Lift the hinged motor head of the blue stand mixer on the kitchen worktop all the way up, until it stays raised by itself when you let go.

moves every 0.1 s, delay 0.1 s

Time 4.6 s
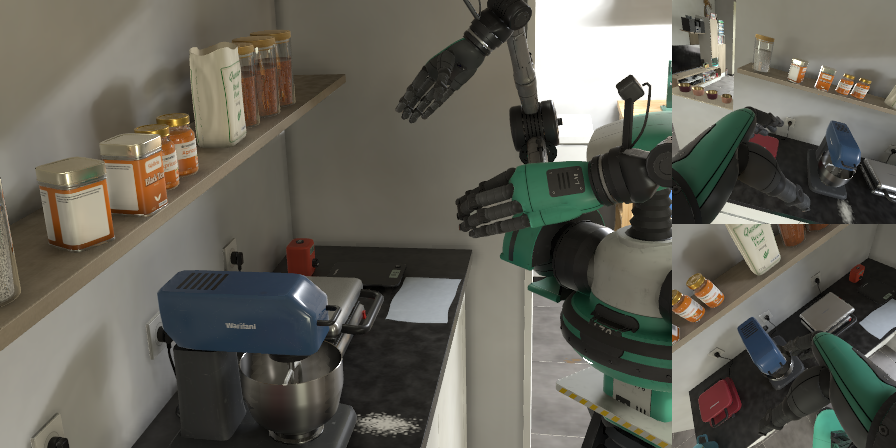C518 R530579634448564443453534582096t515488623i521606624m504606625r487607622l472604602e593604689 L547590516469560574595519524096t515512623i521394624m504394625r487393622l472396602e624640464

hold
R498503499502500500500t500501500r500496500l500497502
R495509497505499499500t500508502i500496501m500498500r500494500l500496502
R492515495509498499500t500502501i500498501m500497500r500498500l500499501
R489520493512497499500t500506501i500495501m500495500r500495500l500498501
R486525490514497498500t500505500i500494500m500490500r500495500l500495503
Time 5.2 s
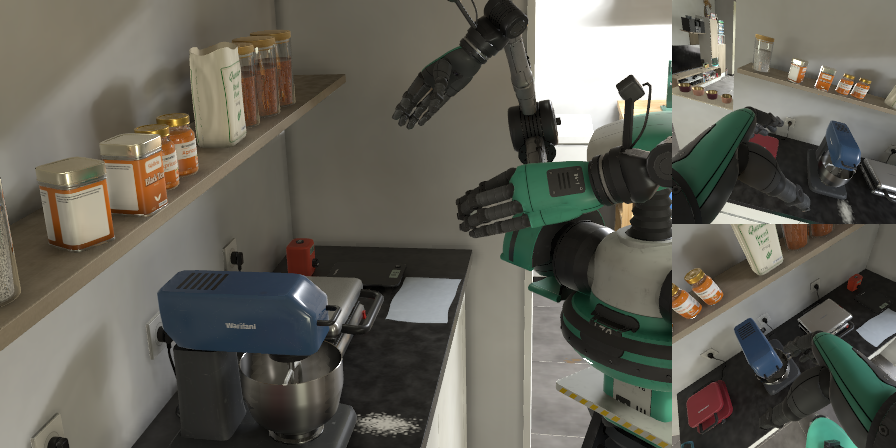C518 R527584633449569449452527584096t515492624i521603625m504604625r487602622l472602604e592604689 L547590516469560574595519524096t515512623i521394624m504394625r487393622l472396602e624640464

R484528488516497498500t500506500i500494500m500495500
R483529486516496498500t500504500i500491500m500492500r500495500l501493503
R483530485517496498500t500505500i500495500m500495500r500495500l500498501
R482530484517497499500t500505500i500495500m500489500r500490500l500495502
R482530484517497499500t500505500i500495500m500495500r500495500l500494502
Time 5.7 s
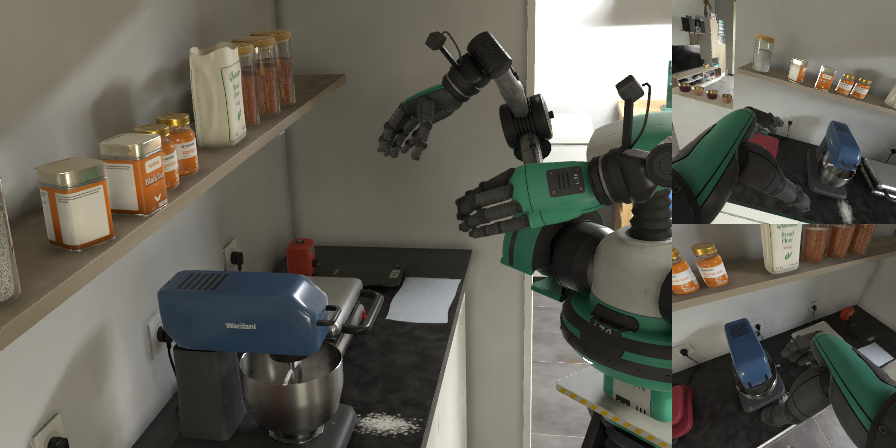C518 R519600626455583469447503585077t515500624i521592625m504593625r488594622l472595607e588601687 L547590516469560574595519524096t515512623i521394624m504394625r487393622l472396602e624640464

R483530484517496498500t500509500i500495500m500495500r500495500l501491502
R483530484517496498500t500505500i500495500m500495500r500495500e480487488
R483530484516496498500t500509500i500491500r500490500l500495500e475488487
R483530485516496498500t500504500i500495500m500495500r500495500l500496500e476487484
R483531486517496499500t500509500i500491500m500491500r500495500l500496500e478486481
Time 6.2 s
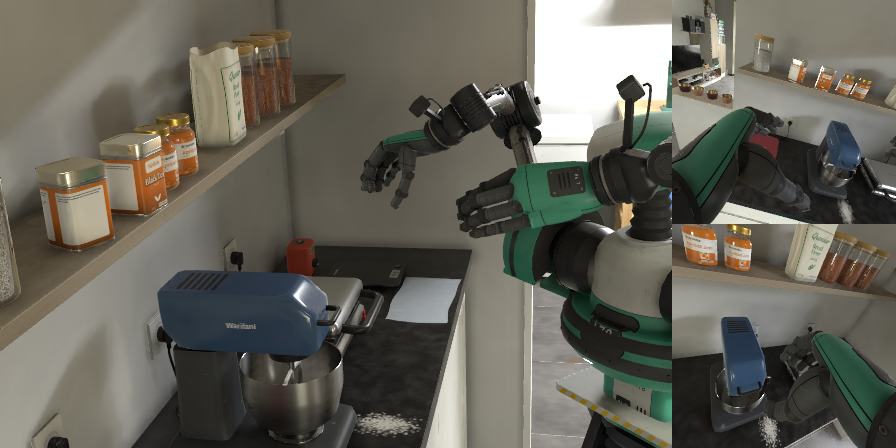C518 R510617619459591493441479578058t515510625i521583625m504584625r488582622l473584609e580594680 L547590516469560574595519524096t515512623i521394624m504394625r487393622l472396602e624640464

R484531487517496499500t500504500m500494500r500495500l500496500e472489481
R485531488516496498500t500508500i500490500m500491500r500490500l500491500e470491480
R485531489516497498500t500504500i500494500r500495500l500496500e468494479
R486532491517497499500t500508500i500495500m500494500r500495500l500493500e470495477
R486533493517496499500t500509500i500495500m500495500r500495500e469499477
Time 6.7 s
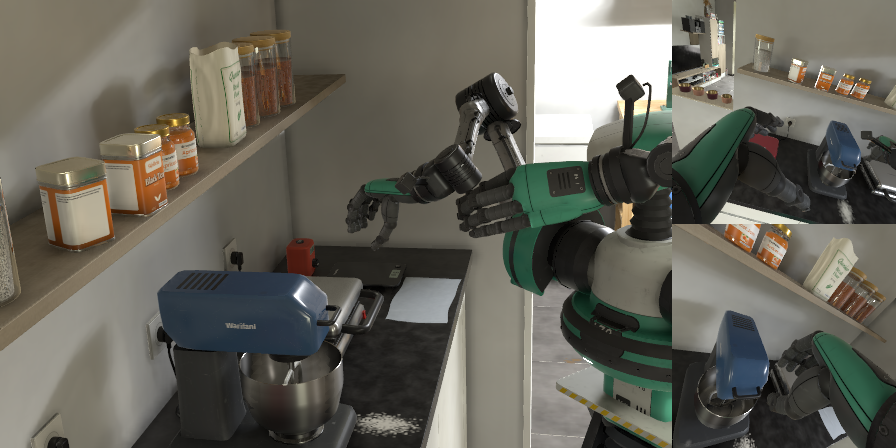C518 R502634613461590520435458563038t515519625i521572625m504573625r488573622l473575609e565588669 L547590516469560574595519524096t515512623i521394624m504394625r487393622l472396602e624640464

R487532494516496498500t500504500i500495500m500495500e471499477
R488532497516496498500t500504500m500496500r500495500l500496500e474499476
R490533500517496498500t500506498i500496499m500498499e473504478
R492533503517496498500t501511497i500494498m500497499e471508480
R492533506516496498500t500501500i500499500m500499500e471513484
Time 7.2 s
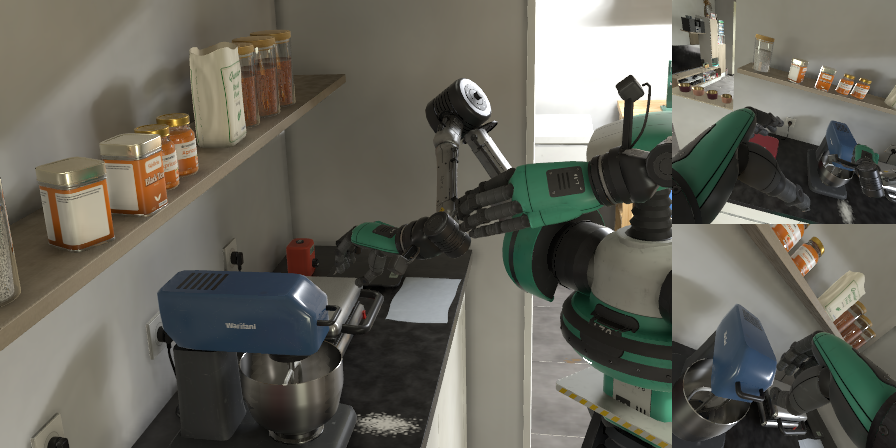C518 R496651612461581544429443542023t515528624i521565625m504567625r488567622l473569609e550588656 L547590516469560574595519524096t515512623i521394624m504394625r487393622l472396602e624640464

R493531508515496499500t500502500i500499500m500499500e476511483
R495529510514497499500t500504499i500498500m500498500e480511485
R497524510512497499500t499497501i500502501m500500501e482513491
R498518508509498499500m500501500e485512495
R499513507506499499500
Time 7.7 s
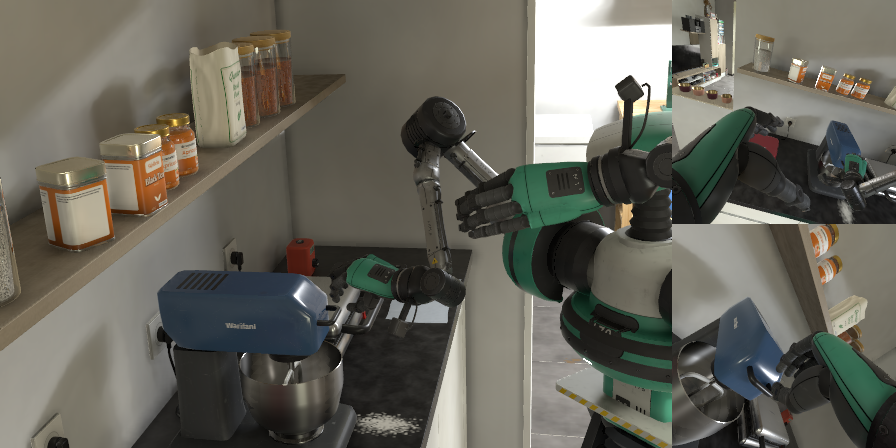C518 R493666617460568561426436522018t515532623i521564625m504565625r488567622l473569609e537594648 L547590516469560574595519524096t515512623i521394624m504394625r487393622l472396602e624640464

R500508505504499500500m500501500
Rt500499500
hold
hold
R499501501
R496506505
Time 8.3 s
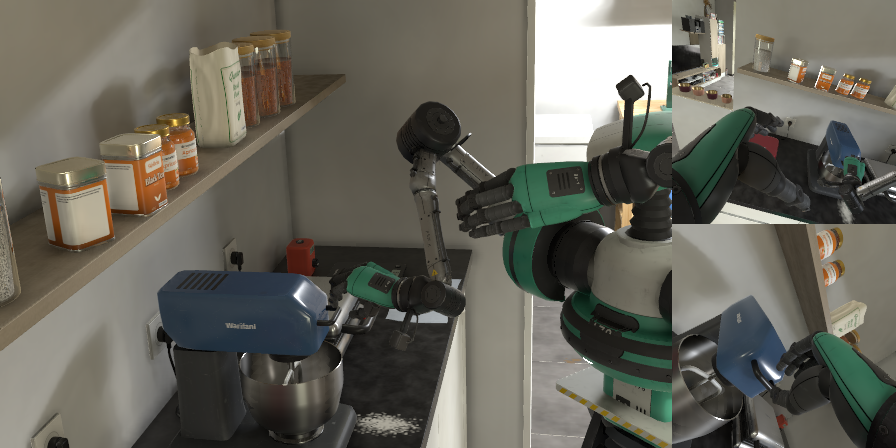C518 R493669619459565564426435518024t515527624i521566626m504567625r488567622l473569609e535596646 L547590516469560574595519524096t515512623i521394624m504394625r487393622l472396602e624640464

R492511509500501499500
R490513512
R491513513
R493512511
R495509508t500503500i500497500m500497500r500497500l500497500
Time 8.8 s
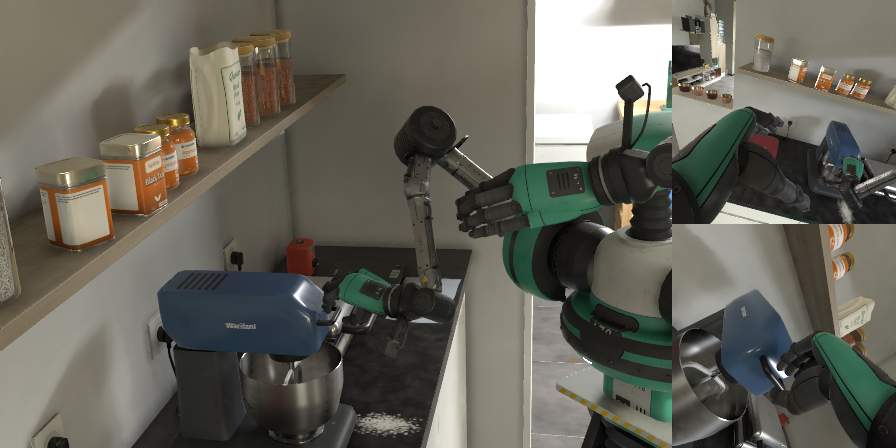C518 R489674624460565565425436518024t515527624i521566626m504567625r488567622l473569609e533598648 L547590516469560574595519524096t515512623i521394624m504394625r487393622l472396602e624640464

R496504506t501503499i500497499m500499499
R497501503t501510498i500494498m500497499
R498501502t501515496i500492498m500496499
Rt501515496i500493498m500496499
Rt501510497r500495500l500494500
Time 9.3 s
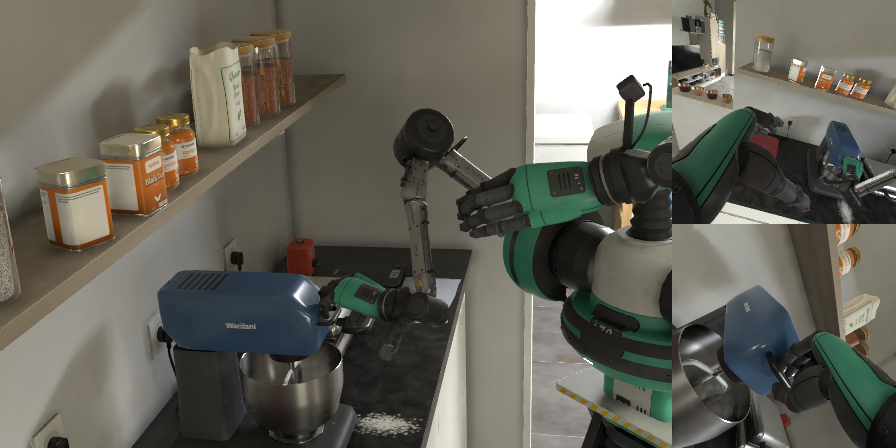C518 R487677626460565564425436518011t516536623i521559624m504563624r488564622l472566610e533599649 L547590516469560574595519524096t515512623i521394624m504394625r487393622l472396602e624640464

R499499500t501507498r500494500
Rt501515494i500495499m500497499
Rt502521490i499492497m500495498
Rt502521490
Rt502522490i499492497m500495499r500498500l500498500
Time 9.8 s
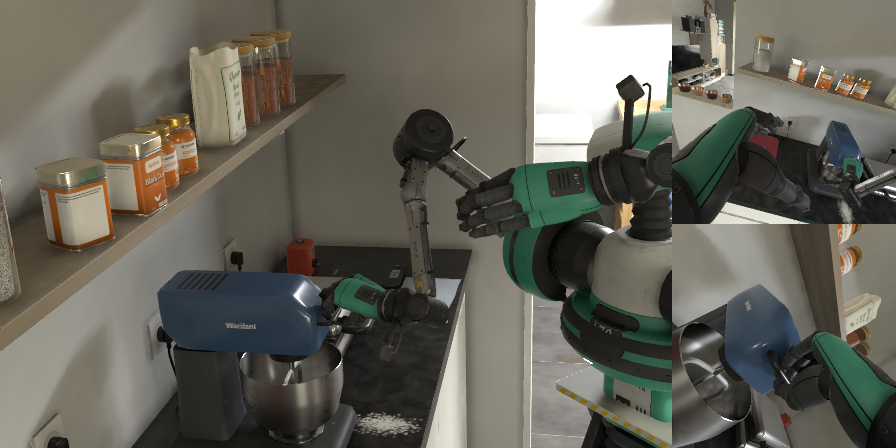C518 R487677627460565564425436518001t516540622i521552623m504559623r488558622l472560610e532599649 L547590516469560574595519524096t515512623i521394624m504394625r487393622l472396602e624640464

hold
Ri500492497m500494498r500498500l500498500
Rt502522490i500491497m501493498r500496498l500498500
R498493500r500495498l500498500
R497488500499500499500t502523490
R495480501499500498500t502525489i500491496r500499500l500498500
R493472502499500497500t502526488i500492496
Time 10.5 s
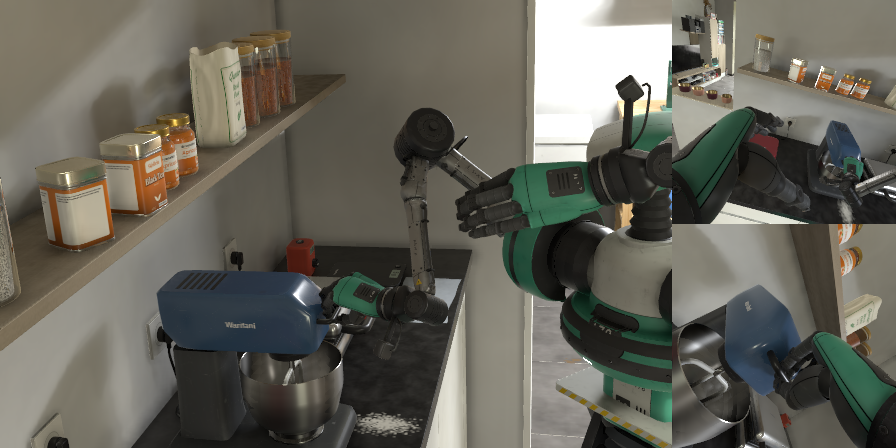C518 R487676627461566564424437518000t516539622i520550623m505557624r487554621l472556610e534599650 L547590516469560574595519524096t515512623i521394624m504394625r487393622l472396602e624640464

R489463503498500496500e525487521
R485458505498500495500e528487522
R480455506498500494500e527491522
R476454507498500493500i499492496m500493497l500499500e518502524
R473454508498500493500t502526488e510509523
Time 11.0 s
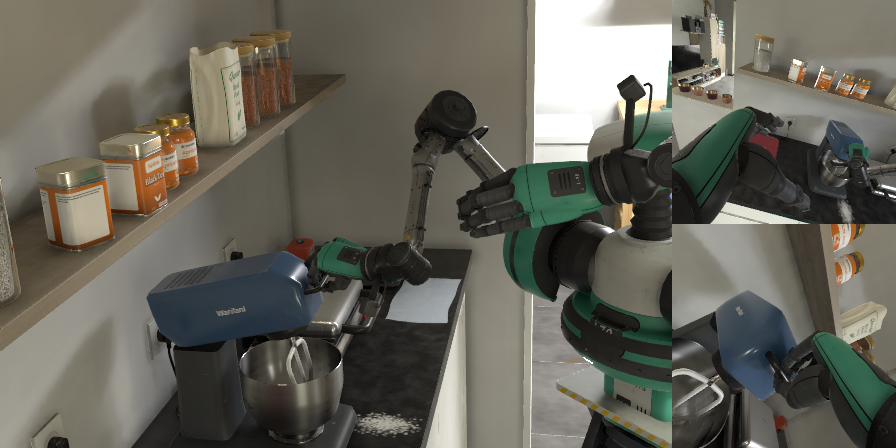C518 R481659628467571563419445519000t516540623i521550623m505557624r487555621l472555610e545593661 L547590515469559574595519524096t515512623i521394624m504394625r487393622l472396602e624640464

R470456509497500494500
R468459510498500494500
R467462510498500494500i500491497
R468467509498500494500
R470472509498500495500t503525488i500491496m500493497
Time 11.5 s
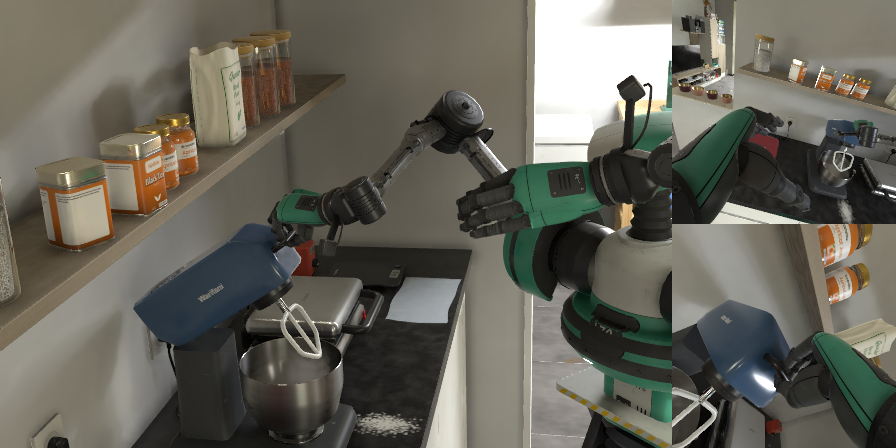C518 R466638631477576561412457521000t516541622i520550623m505557624r487555621l472554610e548595666 L547590515469559574595519524096t515512623i521394624m504394625r487393622l472396602e624640464

R473477508498500497500t503526487i499490495m500492497r501498499l500499500e491503495
R477482507498500497500e489507497
R481486506499500498500e491505497
R485489506499500499500t504526488
R489491505499500499500
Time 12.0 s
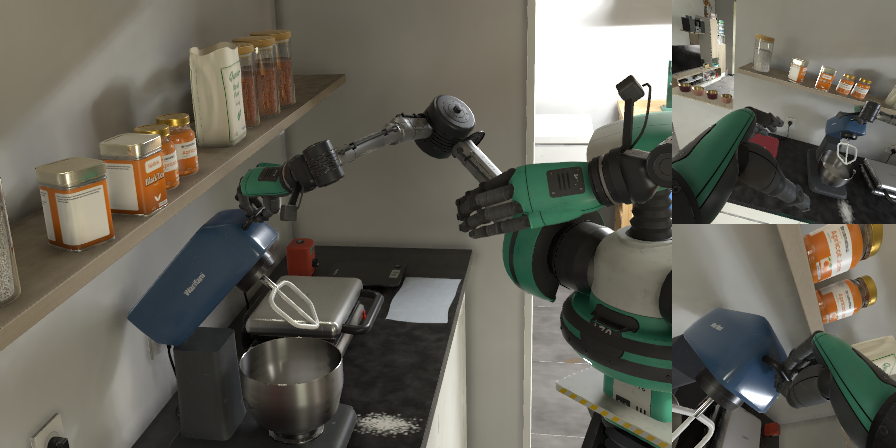C518 R453628634484579559409465522000t515541622i519550623m505556624r488556621l472553610e543596663 L547590516469560574595519524096t515512623i521394624m504394625r487393622l472396602e624640464

R493494504r500498499
R497496503500500500500m500492496
Rt505526487
R498497502r500499500
hold
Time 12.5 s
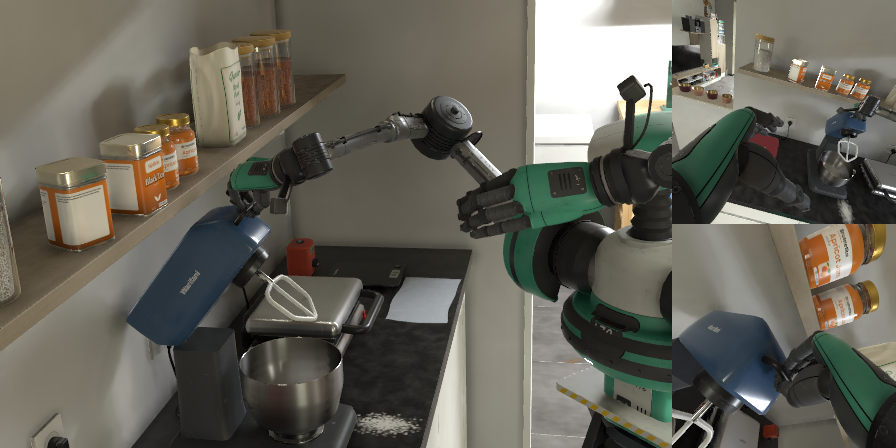C518 R450626635485580559408467522000t516541623i519550623m504556624r487556621l472553610e542596661 L547590515469560574595519524096t515512623i521394624m504394625r487393622l472396602e624640464

Rt503520491i501492497m500494498
R499497501t501507497i501497499m500498499
R499498501t500499500i500501500m500501500r500501500l500501500
Rt500499500i499501500m500501500r500502500l500502500
Rt500499500i499502500m500502500r500503500l500503500
Ri499503500m500503500r500503500l500503500
Rt500495499i500507500m500506500r500506500l500506500
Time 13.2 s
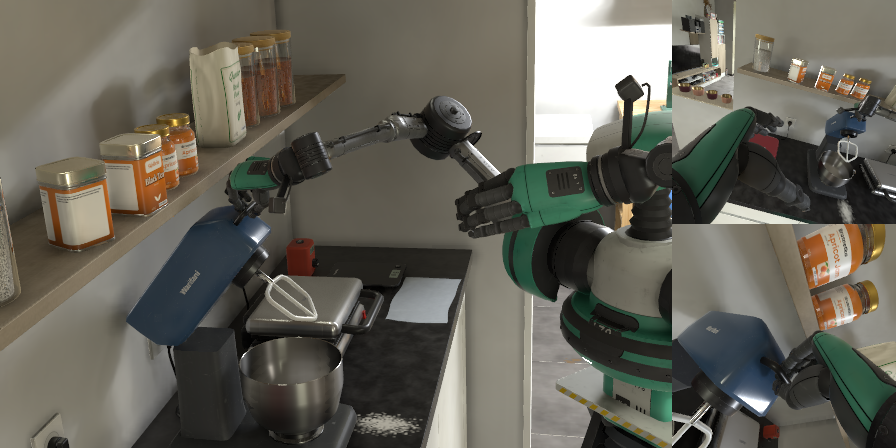C518 R449626635485580558409466522003t516537624i519552623m504558625r487558621l472555609e542596661 L547590516469560574595519524096t515512623i521394624m504394625r487393622l472396602e624640464

Rt499490500i501511501m500508500r500508500l500509500
Rt499489501i502511502m500506501
Rt499493501i502508502l501507500
R500499499t500497501i501506501m500503501r500503501l501507500
R501495496t500498500i501509501m500504500r500504501l500507500
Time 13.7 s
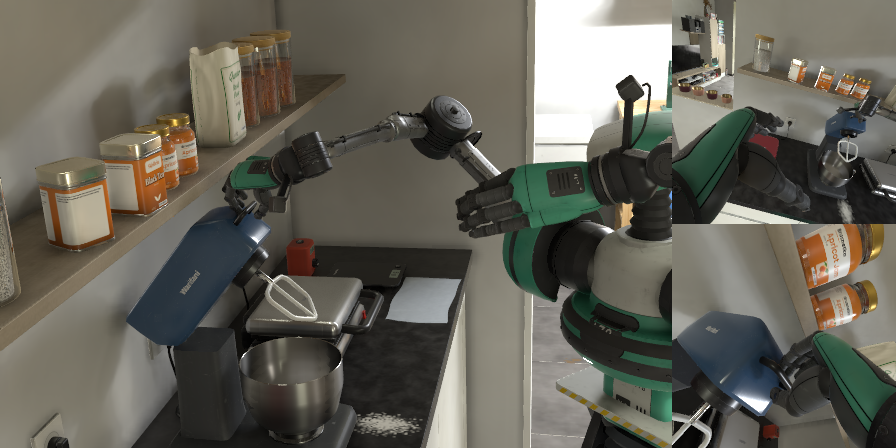C518 R450625635485580558409466522023t515526624i520562625m504566625r487566621l472566610e542596661 L547590516469560574595519524096t515512623i521394624m504394625r487393622l472396602e624640464

R503490492t500499500i501507501m500502500r500502500l500504500e499499496
R510484486t500496500i501507500m500505500r500505500l500505500e501497495
R518481482t500497500i500502500m500502500r500502500l500502500
R529481480t500494500i500504500m500506500r500506500l500506500 L501499500
R539483480t500497500i500501500m500502500r500502500l500502500
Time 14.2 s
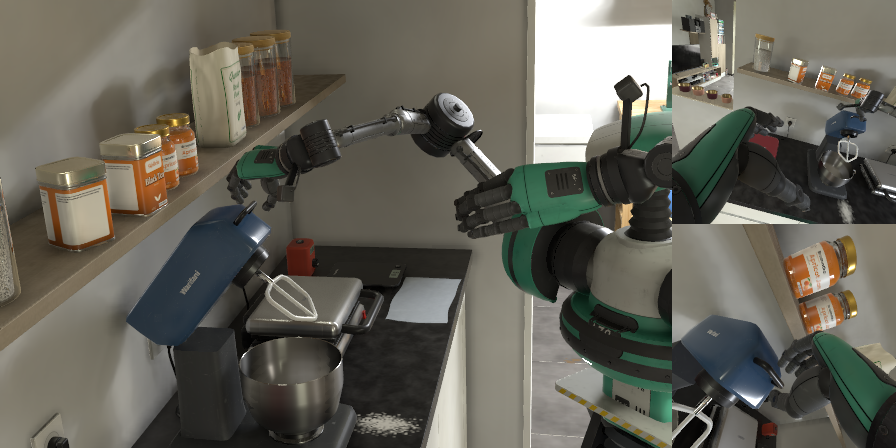C518 R455618629485580559409466522034t515523624i521572625m504571625r487572622l473573610e543594659 L547590516469560574595519524096t515512623i521394624m504394625r487393622l472396602e624640464

R540490484t500494500i500505500m500506500r500506500l500506500
R535495488t500498500i500502500m500502500r500502500l500502500
R526499493t500493500i500506500m500506500r500506500l500507500
R519500495
R510501497m500504500r500504500
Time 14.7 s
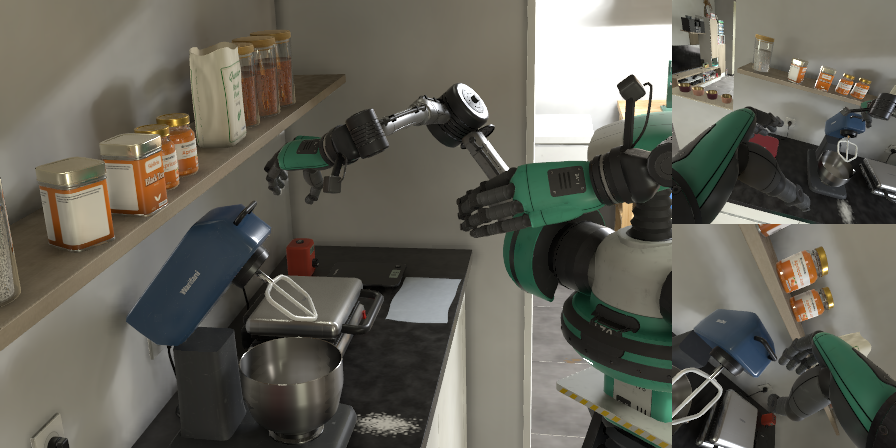C518 R473614622484580558409465522047t515516624i521578625m504578626r487578622l472581610e549591661 L547590516469560574595519524096t515512623i521394624m504394625r487393622l472396602e624640464

hold
hold
hold
hold
hold
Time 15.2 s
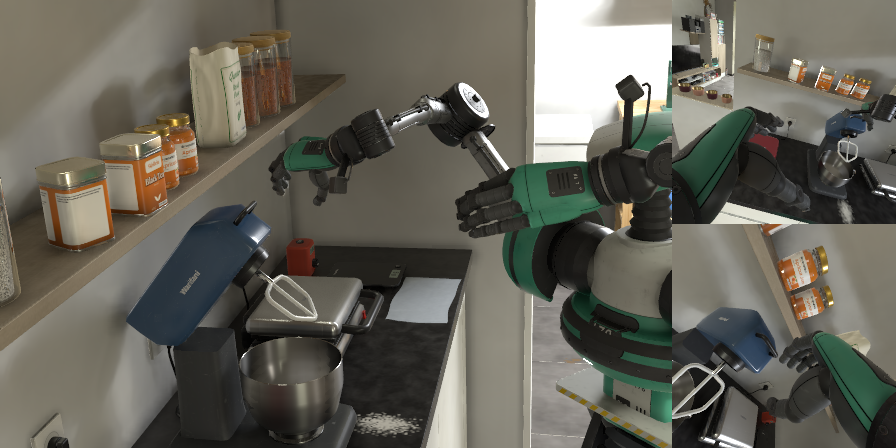C518 R475614622485580558409466522052t514513624i521580625m504580626r487581622l472583610e550590661 L547590516469560574595519524096t515512623i521394624m504394625r487393622l472396602e624640464

hold
hold
hold
hold
hold
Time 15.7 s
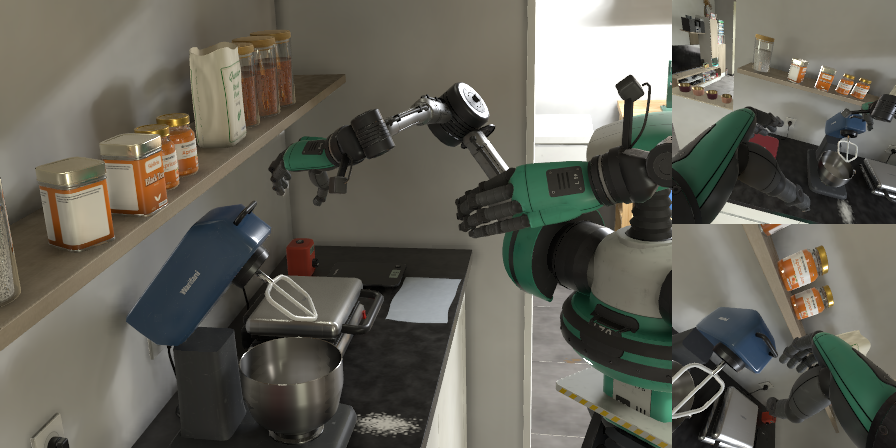C518 R475615622485580558409466523052t514513624i521580625m504580626r487581622l472583610e550590661 L547590516469560574595519524096t515512623i521394624m504394625r487393622l472396602e624640464

done
